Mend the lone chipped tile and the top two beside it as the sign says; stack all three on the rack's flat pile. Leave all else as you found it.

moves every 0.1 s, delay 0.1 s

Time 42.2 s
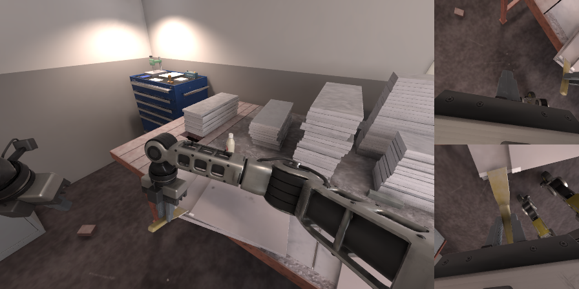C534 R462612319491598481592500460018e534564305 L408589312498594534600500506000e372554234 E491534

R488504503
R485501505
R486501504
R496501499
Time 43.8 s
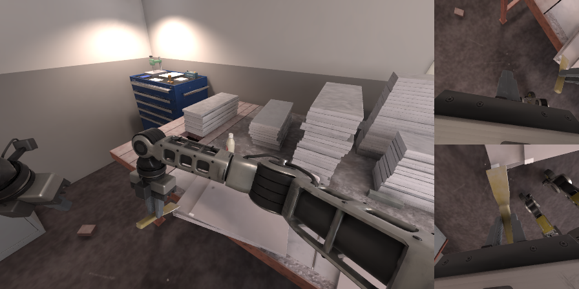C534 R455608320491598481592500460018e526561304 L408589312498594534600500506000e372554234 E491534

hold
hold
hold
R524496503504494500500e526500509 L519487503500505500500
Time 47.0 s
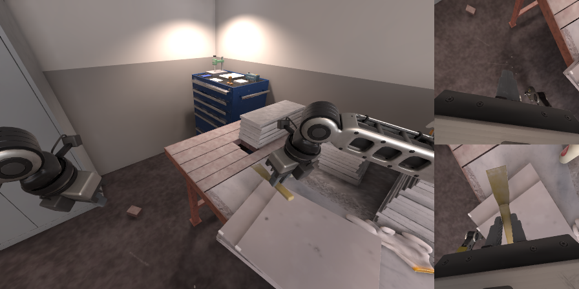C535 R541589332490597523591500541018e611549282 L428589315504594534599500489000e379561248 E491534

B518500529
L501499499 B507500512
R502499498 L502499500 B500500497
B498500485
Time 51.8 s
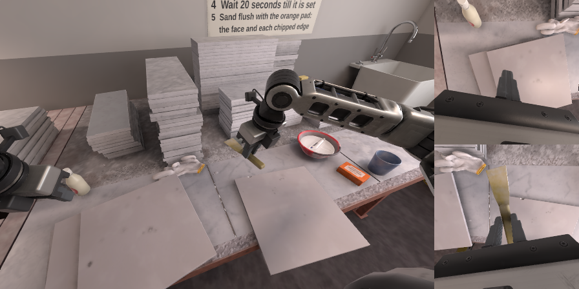C541 R521586338486597522583500556018e597547306 L414586302498594534600500507000e377559227 E481541

hold
hold
hold
R511514497492506496500
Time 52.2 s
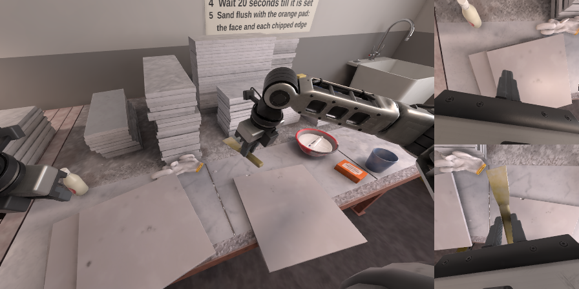C541 R521586339485597521582500557018e597546306 L413586302497594534600500508000e377559226 E480541

R522528494483513493500
R526535493479516491500
R526534493480515491500
R525532492481515491500
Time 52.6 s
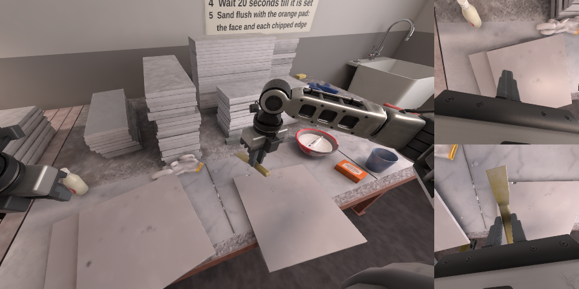C541 R529598336497600499591503541018e596549306 L413586302497594534600500508000e377559226 E480541

R523531492482514492500
R516530495487510494500
R508528498493505497500
R503521499
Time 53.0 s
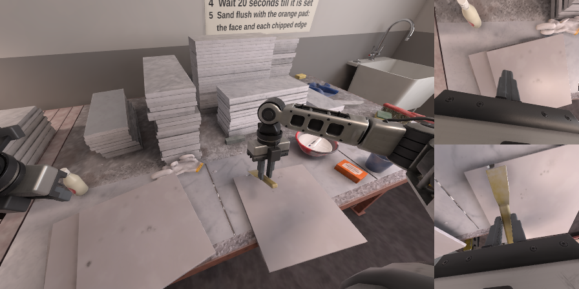C541 R538611334505597476597500524018e595553306 L413586302497594534600500508000e377559226 E480541

R499513500
R493507499
R486503498
R482501497
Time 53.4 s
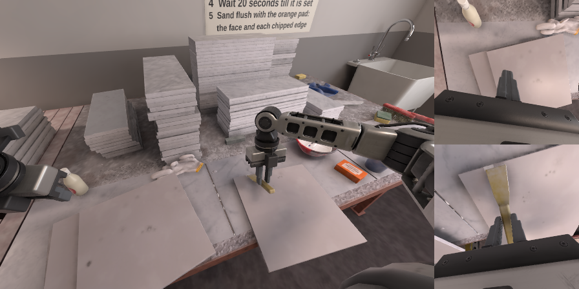C541 R537616333506597476597499523019e593556306 L413586302497594534600500508000e377559227 E480541

R480501498
R490500500
R503500504
R511500506500498503500
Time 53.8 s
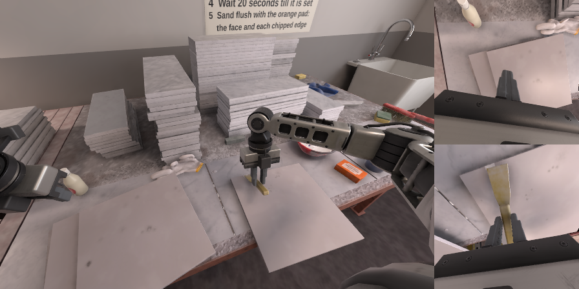C541 R533616333507597475598498522019e590557308 L413586302497594534600500508000e377559227 E480541

R513500507
R504500504
R490500499
R482500497e490500507
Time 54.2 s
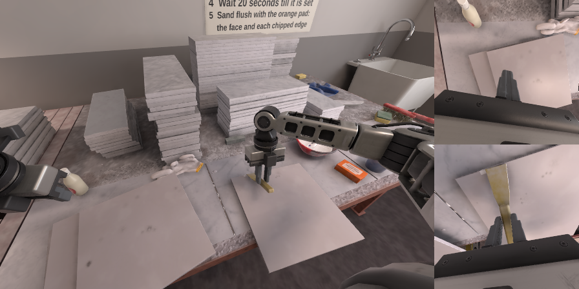C541 R536616334506597476597500523018e592556307 L413586302497594534600500508000e377559226 E480541

R483498498
R487492498
R492484499
R498480500
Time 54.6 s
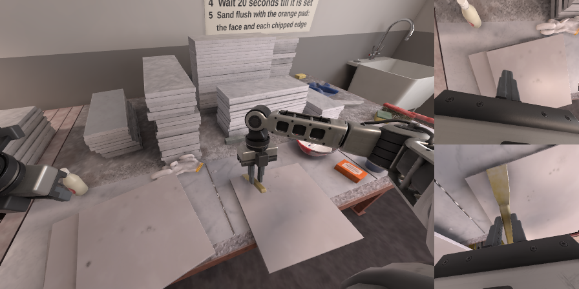C542 R530614334506597476597499523019e588556309 L413586301497594534600500508000e377559226 E480541

R500482500
R500489500
R500496500
hold
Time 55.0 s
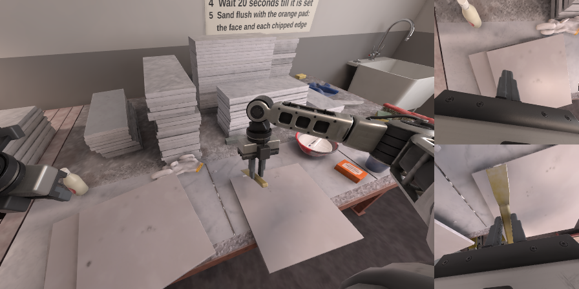C541 R530608334506597476597500523019e589554310 L413586302497594534600500508000e377559226 E480541

hold
R511509499498498499500
R519517498497496499500
R515519499497497500500
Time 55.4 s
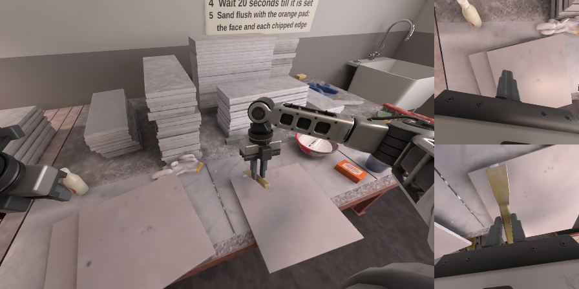C541 R533610333507596474597500525018e590554309 L413586302497594534600500508000e377559227 E480541

R504516500
R493510498
R486503497
R483501496
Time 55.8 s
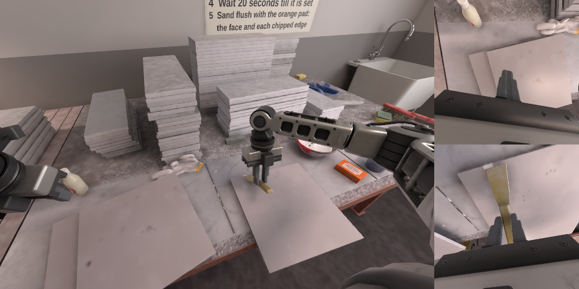C541 R534616333507596473596500526019e590556308 L413586302497594534600500508000e377559227 E480541

R484501497
R496501500
R509501503
R516501506
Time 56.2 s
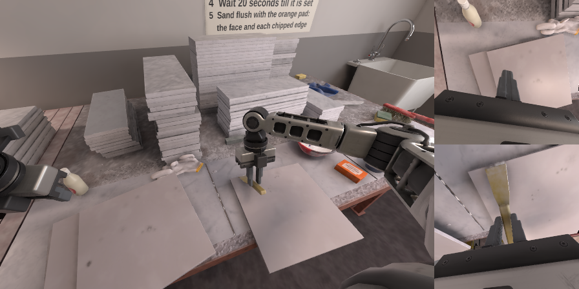C541 R530616332507596473596501527019e587557310 L413586302497594534600500508000e377559227 E480541

R515501506500500499500
R503501502
R490500498
R483500496
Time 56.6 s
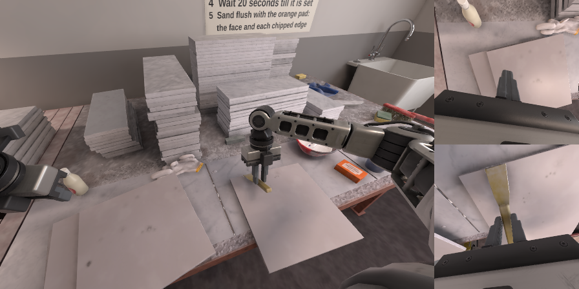C541 R534616334508596473596499526019e590557309 L413586302497594534600500508000e377559227 E480541

R479500496
R482493497
R488485497
R493480498
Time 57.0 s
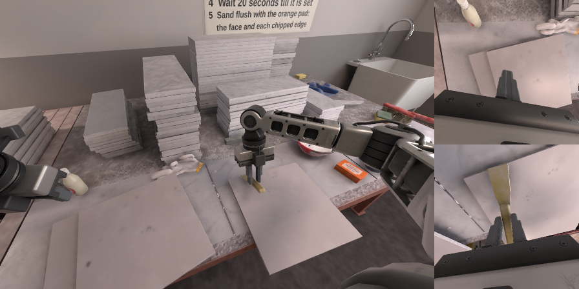C542 R528614333509596473597498526019e586558310 L413586301497594534600500508000e377559226 E480541

R500482500
R500489500
hold
hold
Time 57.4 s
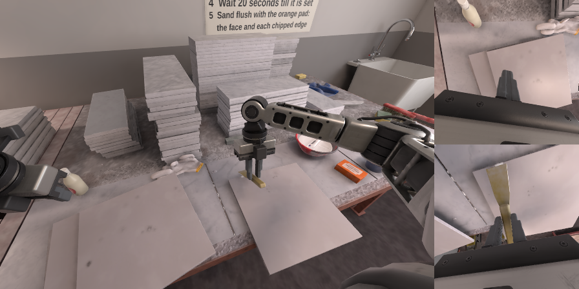C541 R528608333508596473596500527019e586556311 L413586302497594534600500508000e377559226 E480541

hold
R498505517504488505500
R495510534509476510500e496497503
R494511541511472512500
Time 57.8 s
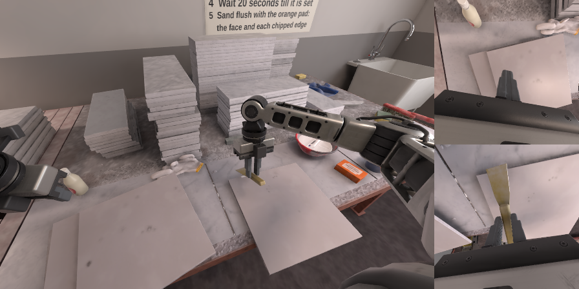C541 R527609338506597477592504538019e586556311 L413586302497594534600500508000e377559227 E480541

R494511541512471512500
R494511541512471512500
R493511540512471512500
R492511540511471512500
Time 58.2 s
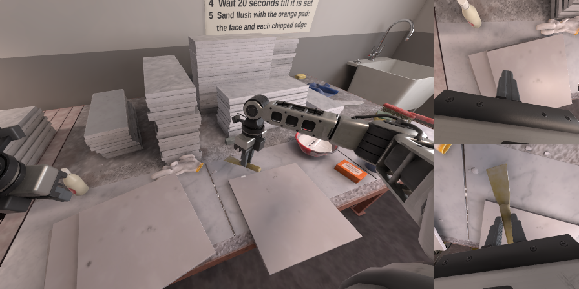C541 R525614355494600494567508574019e584556312 L413586302497594534600500508000e377559226 E480541

R492510539511471512500
R493510539512471512500
R493510536511473512500
R496506523507483508500
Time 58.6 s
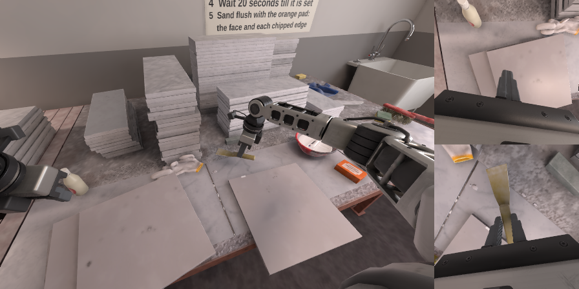C541 R522619372477597504528503596019e580558313 L413586302497594534600500508000e377559226 E480541

hold
hold
hold
R499515500
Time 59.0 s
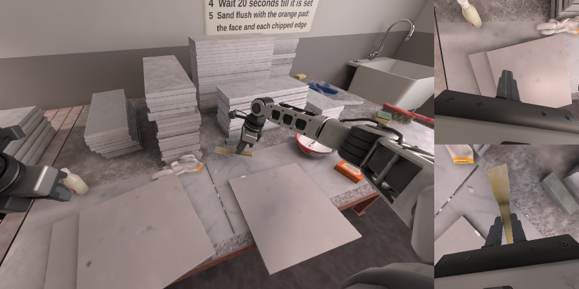C541 R521620375472596505519500598019e578559314 L413586302497594534600500508000e377559226 E480541

R499529500
R500529499500500499500
R500519500
R500510500
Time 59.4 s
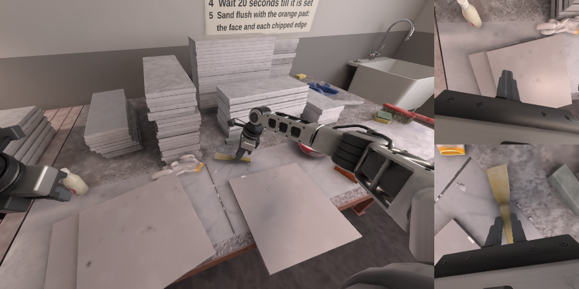C541 R521630375473596505519500598019e575563313 L413586302497594534600500508000e377559226 E480541

R500504500500500500531
hold
hold
hold
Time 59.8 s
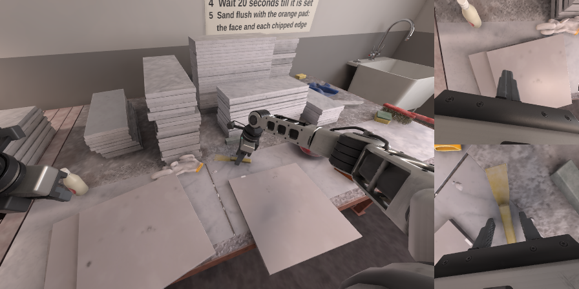C542 R521631375473596505519500598050e574564313 L413586301497594534600500508000e377559226 E480541

hold
hold
E498500
E483497
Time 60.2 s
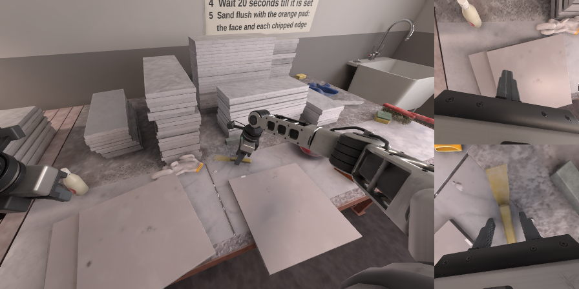C541 R521631375473596505519500598050e574564313 L413586302497594534600500508000e377559226 E480541

E455490
E420483
E390476
E372472
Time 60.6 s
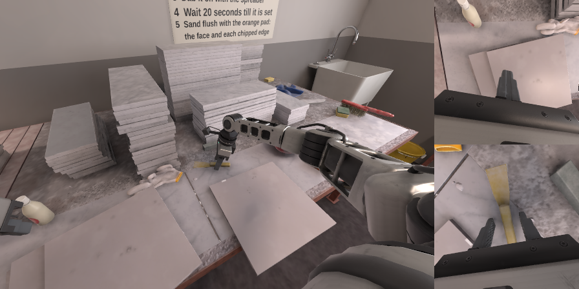C539 R489632376472596499498500600050e555565327 L400587282490594533596500528000e380560201 E468538

E370472
E383475
E410481
E446488
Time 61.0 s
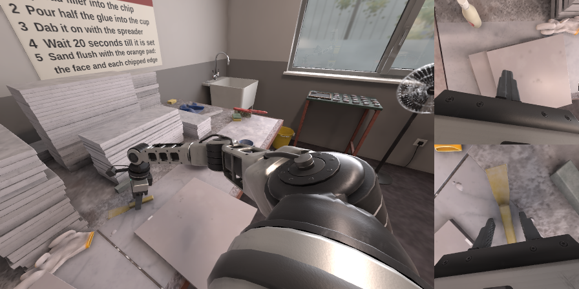C532 R415635350477596485447500585050e497567341 L386590223475594523568500573000e411562143 E438532

hold
hold
hold
hold
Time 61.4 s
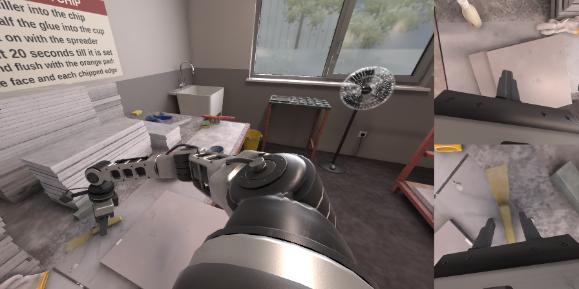C531 R400635338479596482436500577050e482568339 L388591208472594520558500582000e422563132 E430530

hold
hold
R501483501500501501500e504490508
R503467504500503501508
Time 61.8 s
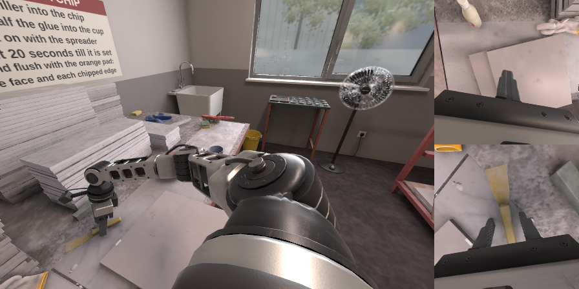C531 R400635337479596482436500577050e481568339 L388591208472594520558500582000e423563132 E430530

R509468512499510503500
R516481520498518505509
R522490527498525507500
R524494531498529508509
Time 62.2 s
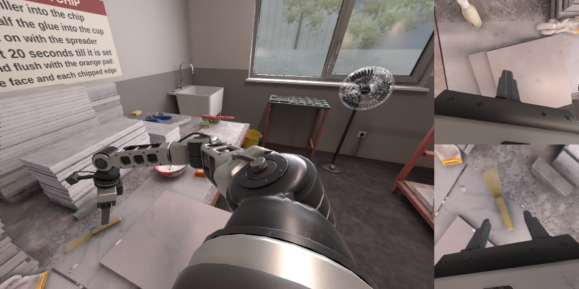C531 R404623344470594486452498588067e490563346 L388590208472594520558500582000e423563132 E430530

R526495533498531509500
R527496533498531509510
R527496534499530509500
R527496534500530509506
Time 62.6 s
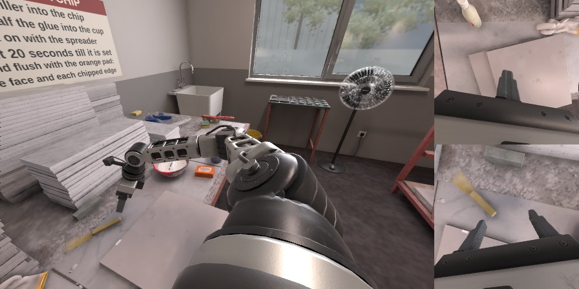C531 R416621358455589501496497600086e509559351 L388590208472594520558500582000e423563132 E430530

R528495535501531509500
R529495535502531508506
R529496535503531508500
R529496535504531508507
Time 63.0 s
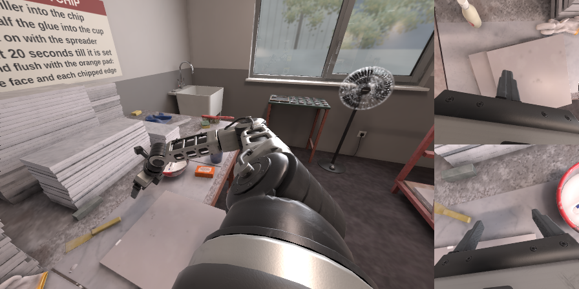C531 R426619371450583522536497593098e523553353 L388590208472594520558500582000e423563132 E430530

R531495536504530507500
R532495537504529507505
R534495538505527506500
R536495538505524505500
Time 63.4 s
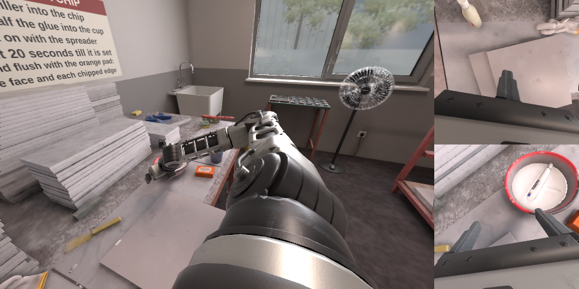C531 R441617388458575551576498565110e530549353 L388590208472594520558500582000e423563132 E430530

R539494540504520505500
R541495543503517504500
R543495545503513502500
R544495546502510501500
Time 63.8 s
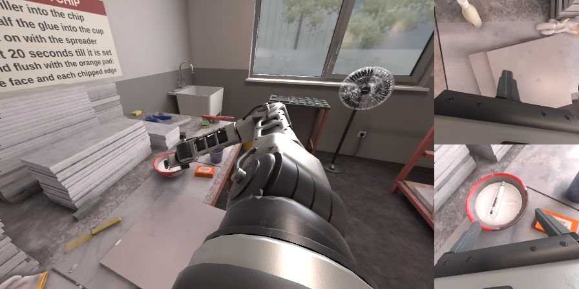C531 R458615406470569566591500541110e535543352 L388590208472594520558500582000e423563132 E430530

R545494547502509500500
R546494547502508500500
R546495546502508501500
R545494546502508501500
